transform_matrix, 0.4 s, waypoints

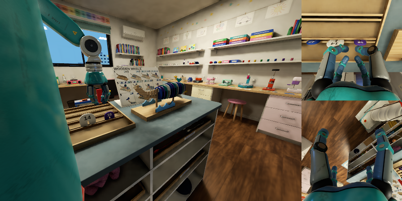R 371 -196 1179, 0 0 -100, 0 100 0, 126, tips 0 -73 123, 72 0 123, 0 72 123, -72 0 123. L 220 546 954, 1 -1 -100, 71 71 0, 25, tips 0 20 123, 19 0 123, 0 -19 123, -19 0 123. Base. Head 52 17. Camera 134 73 1089, 59 75 -30, 78 -62 0
right matrix: -1.000 0.000 -0.003 0.371 0.000 1.000 0.001 -0.196 0.003 0.001 -1.000 1.179; gripper: 0.126; thumb: 0.000 -0.073 0.123; index: 0.072 0.000 0.123; middle: 0.000 0.072 0.123; ring: -0.072 0.000 0.123
left matrix: -0.705 0.709 0.007 0.220 0.709 0.705 -0.006 0.546 -0.009 0.000 -1.000 0.954; gripper: 0.025; thumb: 0.000 0.020 0.123; index: 0.019 0.000 0.123; middle: 0.000 -0.019 0.123; ring: -0.019 0.000 0.123
base: 0.000 0.000 0.000
head: 0.901 0.302

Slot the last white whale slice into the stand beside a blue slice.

right matrix: -1.000 0.000 -0.002 0.372 0.000 1.000 0.001 -0.196 0.002 0.001 -1.000 1.179
left matrix: -0.705 0.709 0.006 0.220 0.709 0.705 -0.006 0.546 -0.008 0.000 -1.000 0.954; gripper: 0.026; middle: 0.000 -0.020 0.123; ring: -0.020 0.000 0.123
base: -0.026 0.000 0.000
